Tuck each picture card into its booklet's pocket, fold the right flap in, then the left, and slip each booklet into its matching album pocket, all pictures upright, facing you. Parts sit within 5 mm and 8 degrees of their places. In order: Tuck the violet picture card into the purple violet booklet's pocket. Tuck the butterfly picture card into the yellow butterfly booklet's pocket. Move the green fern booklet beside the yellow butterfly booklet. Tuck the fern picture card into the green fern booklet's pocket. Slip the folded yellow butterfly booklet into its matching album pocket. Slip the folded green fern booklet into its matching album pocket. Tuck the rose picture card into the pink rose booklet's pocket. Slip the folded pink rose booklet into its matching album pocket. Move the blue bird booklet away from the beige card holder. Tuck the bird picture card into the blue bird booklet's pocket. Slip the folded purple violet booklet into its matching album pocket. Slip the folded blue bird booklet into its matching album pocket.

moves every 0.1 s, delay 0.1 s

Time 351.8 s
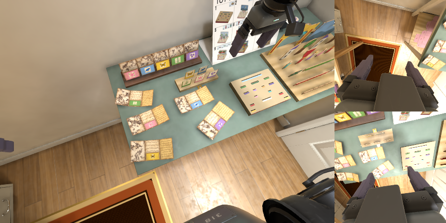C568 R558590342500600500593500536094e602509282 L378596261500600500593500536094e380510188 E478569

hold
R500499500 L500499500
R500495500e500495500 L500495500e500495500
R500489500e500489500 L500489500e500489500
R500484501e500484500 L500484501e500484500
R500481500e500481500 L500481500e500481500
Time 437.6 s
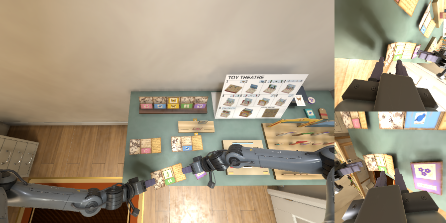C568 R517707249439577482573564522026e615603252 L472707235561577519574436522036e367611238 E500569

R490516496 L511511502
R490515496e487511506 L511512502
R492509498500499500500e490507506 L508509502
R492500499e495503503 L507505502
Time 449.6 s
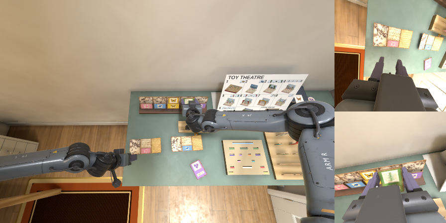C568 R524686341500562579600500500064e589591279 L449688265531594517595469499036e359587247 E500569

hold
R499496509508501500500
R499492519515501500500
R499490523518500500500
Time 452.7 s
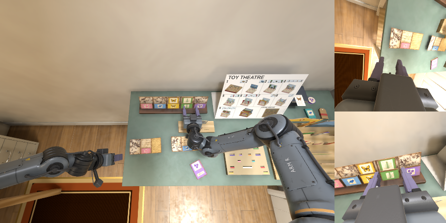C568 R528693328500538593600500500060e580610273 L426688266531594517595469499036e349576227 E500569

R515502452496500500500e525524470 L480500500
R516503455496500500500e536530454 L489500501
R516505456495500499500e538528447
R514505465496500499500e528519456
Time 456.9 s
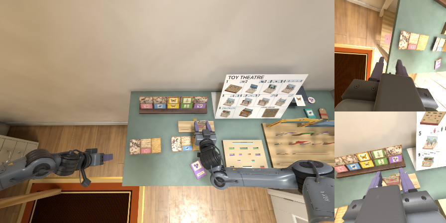C568 R538683308500548588600500500049e606620243 L419688266531594517595469499036e348574223 E500569

B500501500
B500510500
B500523500
B500531501
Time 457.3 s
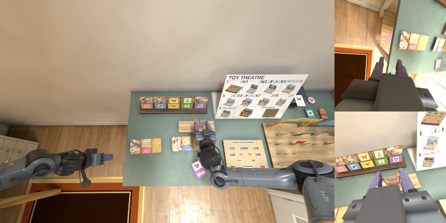C568 R539683308500548588600500500049e607620243 L419688266531594517595469499036e349574223 E500569

B500529501
B500517500
hold
hold
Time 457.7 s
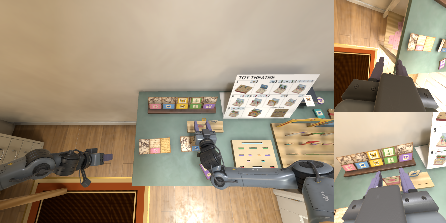C568 R538684308500548588600500500049e606621243 L419688266531594517595469499036e348574223 E500569

hold
hold
hold
hold
R489504498495497504500
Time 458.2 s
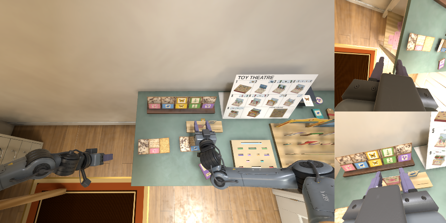C568 R538684308500548588600500500049e606620243 L419688266531594517595469499036e348574223 E500569

R479508497490495509500
R476508496488494511500
R473509495488493511500
R472510494487493510500e508488505
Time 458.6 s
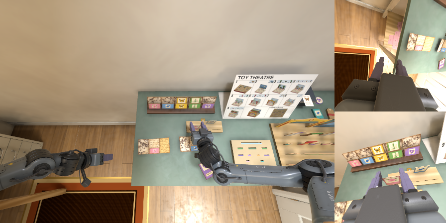C568 R531686307490557581599511505049e609617243 L419688266531594517595469499036e348574223 E500569

R470510494485493510500e505489507
R468511494484493508500e499494509
R466513493484493505500e491500512
R464513493483493502500
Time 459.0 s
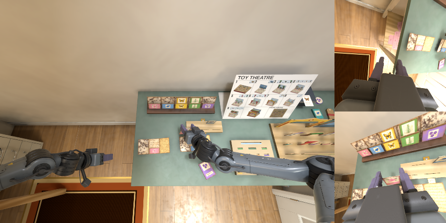C568 R518691305473570566596526511049e610614246 L419688266531594517595469499036e348574223 E500569

R464513493483493500500
R464513493483494498500
R464514493482494496500e458514523
R464513493483496493500e450513525
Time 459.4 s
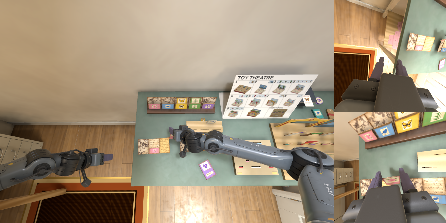C568 R502697302467583545594530513049e600618253 L419688266531594517595469499036e348574224 E500569

R467512494484498491500e443512524
R469511493485499490500
R472511494486500488500
R473510494486501487500
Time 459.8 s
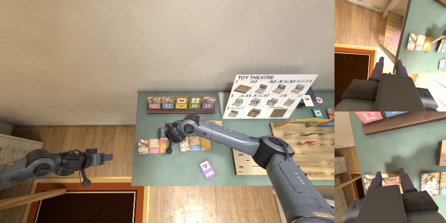C568 R486703299478596519597520509049e569624265 L419688266531594517595469499036e348574223 E500569

R474509495487501487500
R477508495489501488500
R482506496491501490500
R490504497495501493500
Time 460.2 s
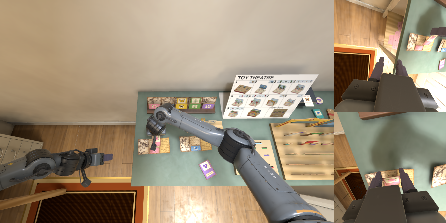C568 R475706297496600501600504505049e542620269 L419688266531594517595469499036e348574223 E500569

R497502499
hold
R501500501500500500500
hold
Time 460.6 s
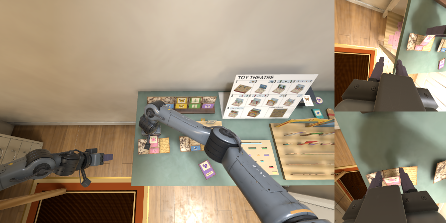C568 R473707297500600499600500505049e538619269 L419688266531594517595469499036e348574223 E500569

hold
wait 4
R501501500
hold
R500500500
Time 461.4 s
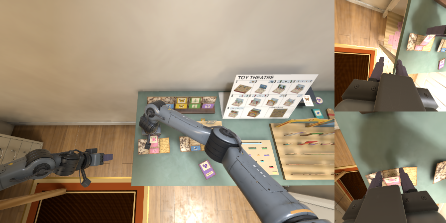C568 R473707297500600498600500505049e538620269 L419688266531594517595469499036e348574223 E500569

hold
R500501501
R500507503
R500513504
R500513503
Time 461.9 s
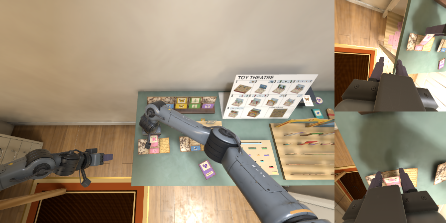C568 R473709298500600498600500505049e538619269 L419688266531594517595469499036e348574223 E500569

R501510502
R500507499
R500507497
R500509499500500500497
